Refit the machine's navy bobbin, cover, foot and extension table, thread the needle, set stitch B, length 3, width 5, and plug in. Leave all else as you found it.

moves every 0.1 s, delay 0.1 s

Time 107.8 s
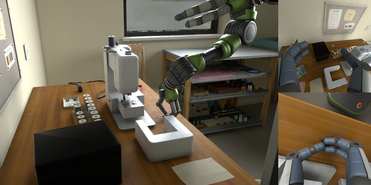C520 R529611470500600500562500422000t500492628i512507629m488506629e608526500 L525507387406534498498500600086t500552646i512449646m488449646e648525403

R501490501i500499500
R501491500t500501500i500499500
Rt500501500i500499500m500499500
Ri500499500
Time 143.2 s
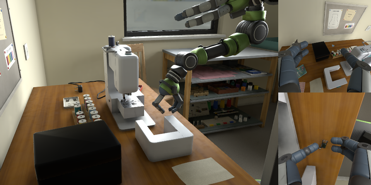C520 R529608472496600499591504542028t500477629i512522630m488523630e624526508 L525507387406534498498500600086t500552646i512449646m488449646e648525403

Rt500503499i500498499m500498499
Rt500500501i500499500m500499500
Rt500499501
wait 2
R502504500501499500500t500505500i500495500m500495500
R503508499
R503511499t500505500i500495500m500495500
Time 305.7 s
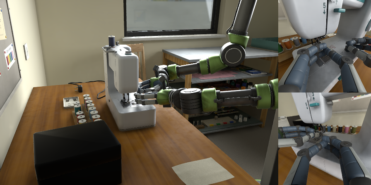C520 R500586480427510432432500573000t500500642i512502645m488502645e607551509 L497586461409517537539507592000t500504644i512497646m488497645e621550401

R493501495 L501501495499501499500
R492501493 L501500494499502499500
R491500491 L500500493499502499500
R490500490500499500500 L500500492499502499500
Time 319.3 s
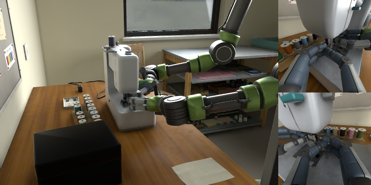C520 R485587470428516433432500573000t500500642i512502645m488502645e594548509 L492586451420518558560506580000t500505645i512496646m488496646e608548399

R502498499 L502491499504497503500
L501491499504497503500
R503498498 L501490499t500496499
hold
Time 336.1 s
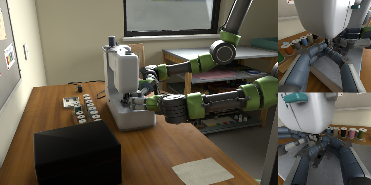C520 R486586469428516433432500573000t500500642i512502645m488502645e595549509 L492586451422520559561510578000t500504644i512497647m488497646e608547399

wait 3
R501498499 L504504501499500499500
L505505502
R502498498 L506505502
R502498498 L507505502499501498500
R502498497 L508505502
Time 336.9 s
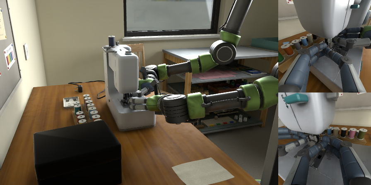C520 R485586469428516433432500573000t500500642i512502645m488502645e595549509 L492586451421520558561511578000t500504644i512497647m488496646e608547399

L508505501t500498499i500502498m500503499
R502499498 L508505501t500497499i500503498m500504499
R501499498 L507504500m500503499
Lt500498499i500503499
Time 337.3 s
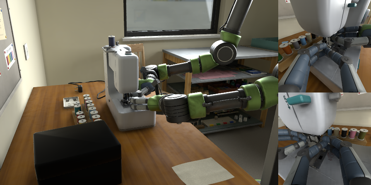C520 R486586468428516433432500573000t500500642i512502645m488502645e595549509 L494587452422521559562510578000t500504644i512497646m488497646e609548399

hold
hold
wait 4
R501499500 L501500500501499501500t500497499
R500500501 L501499500t500496498i500504498m500503498
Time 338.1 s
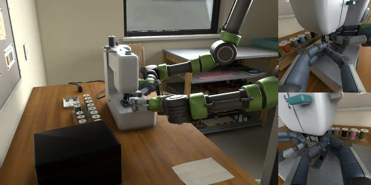C520 R486586468428516433432500573000t500500642i512502645m488502645e595549509 L495588452422522559562510578000t500504645i512497646m488497646e609548399

R500500503 L502498500502498501500t500495498m500504498
R499500503 L502496501503498501500t500494498i500505498m500505498
R499500504 L502495501503497501500t500497499i500503499m500503499
R499500503 L501494500504497501500t500498499m500502499
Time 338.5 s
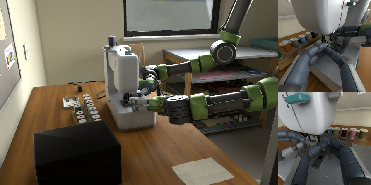C520 R485586468428516433432500573000t500500642i512502645m488502645e595549509 L495587452421520558561509579000t500504644i512497646m488497646e610548399

R499500503 L501494500504497502500
R499500502 L501494499505497503500i500503499
L501494499505496503500
L501494499505496503500
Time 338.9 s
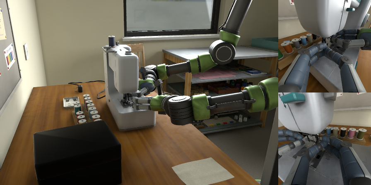C520 R485586469428516433432500573000t500500642i512502645m488502645e594548509 L495586452419516556558507581000t500504645i512497646m488497646e612549399

L501494498505497503500
R502499499 L500496497505498502500
R502499498 L499497496505499501500
R502499497 L497498495505499500500
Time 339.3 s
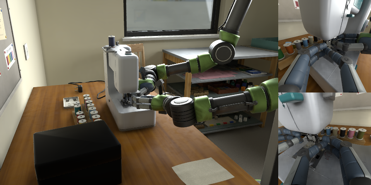C520 R485586470428516433432500573000t500500642i512502645m488502645e594548509 L495584452417512554555504583000t500504645i512497647m488497646e613549399

R502499497 L496498495
L496499496502500500500
L496499497
L495499497
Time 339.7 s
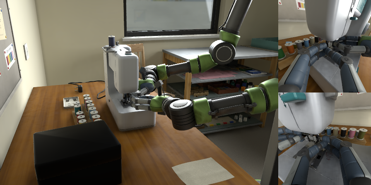C520 R485586469428516433432500573000t500500642i512502645m488502645e594548509 L493584450416509554554500584000t500504645i512497647m488497646e611548399

L495499497
R501499499 L495499497
L495500497
L495499497
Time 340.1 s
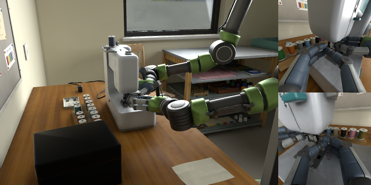C520 R485586469428516433432500573000t500500642i512502645m488502645e594548509 L492584449416509554554500584000t500504645i512497647m488497646e609548399

R501499499 L494499498
L495499498
L496499499
R501499501 L497499500
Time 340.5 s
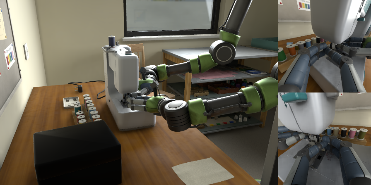C520 R485586468428516433432500573000t500500642i512502645m488502645e594548509 L490584449416509554554500584000t500504645i512497647m488497646e607547399

R500499502 L498499501t500497499m500503499
R500499504 L498499502t500496498i500504498
R499499505 L499499502t500495498m500504499
Lt500496498
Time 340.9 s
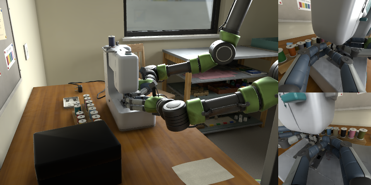C520 R485586469428516433432500573000t500500642i512502645m488502645e594548509 L488584449416509554554500584000t500504645i512497646m488497646e606547399

Lt500495498m500504498
Lt500494498i500505498m500504498
Lt500494497m500505497
Lt500493496i500506497
hold
Lt500493497m500505498
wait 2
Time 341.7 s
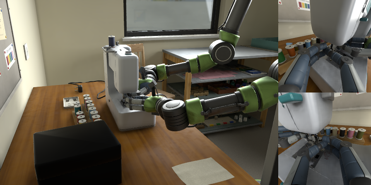C520 R485586470428516433432500573000t500500642i512502645m488502645e594548509 L488584449416509554554500584000t500503644i512497646m488497646e606547399

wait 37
L502499500
L503499501
hold
L503499501
L503499501
R501499499 L503499501
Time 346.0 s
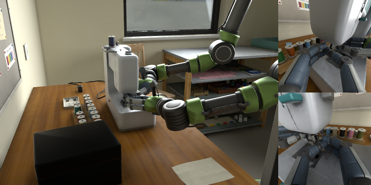C520 R485586470428516433432500573000t500500642i512502645m488502645e594548509 L489584450416509554554500584000t500503644i512497646m488497646e606547399

L503499501
R502499498 L503499501t500496498i500504498m500504498
R502500498 Lt500498499i500502499m500502499
R502500497 L503499501
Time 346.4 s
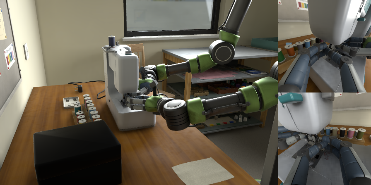C520 R485586470428516433432500573000t500500642i512502645m488502645e594548509 L489584450416509554554500584000t500503644i512497646m488497646e607547399

Li500503499m500503499
hold
Lt500496499i500504499
Lt500495498i500505498m500504498
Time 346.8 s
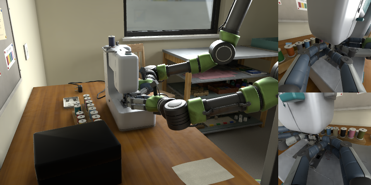C520 R485587469428516433432500573000t500500642i512502645m488502645e594548509 L490584450416509554554500584000t500504644i512497646m488497646e607547399

Lm500505498
Lt500494497i500506497m500506497
Lt500493497
Li500506497
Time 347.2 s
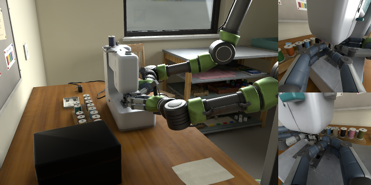C520 R485587469428516433432500573000t500500642i512502645m488502645e594548509 L490584450416509554554500584000t500503645i512497646m488497646e607547399

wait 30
R501499499i500485492
R502499499t500514492i500488494m500488494 L501499501501500500500
Rt500502498i500498498m500498498
Rt500491502i500507501m500507501
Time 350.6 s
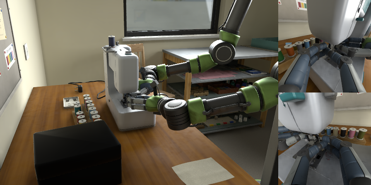C520 R485587469428516433432500573000t500500642i512502645m488502645e594548509 L490584450416509554554500584000t500503644i512497646m488497646e607547399

Rt500489503i500509502m500508502 L502499500
R500499500t500490503i500507502m500507502 Lt500495498i500505498m500505498
R500499501 Lt500497499i500503499m500503499
R500499502t500498500 L502499500t500498499m500502499
